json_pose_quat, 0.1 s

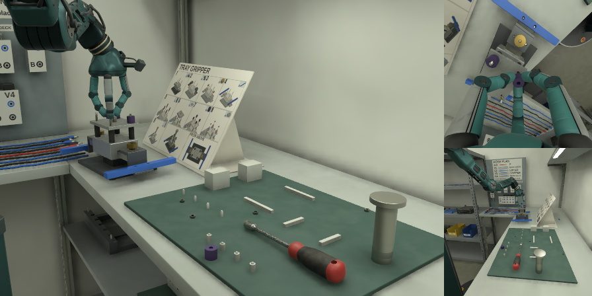R 621 118 166, 0 0 -100, -81 58 0, 14, tips 0 -14 152, 14 8 152, -14 8 152. Base. Camera -393 -400 361, 94 21 -26, 22 -98 0
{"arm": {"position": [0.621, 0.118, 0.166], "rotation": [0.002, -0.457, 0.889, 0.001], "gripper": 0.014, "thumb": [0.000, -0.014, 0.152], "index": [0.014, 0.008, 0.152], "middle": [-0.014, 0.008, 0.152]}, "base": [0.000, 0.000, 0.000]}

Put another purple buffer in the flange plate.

{"arm": {"position": [0.621, 0.118, 0.158], "gripper": 0.001, "thumb": [-0.001, -0.006, 0.148], "index": [0.001, 0.006, 0.146], "middle": [0.002, -0.002, 0.143]}}
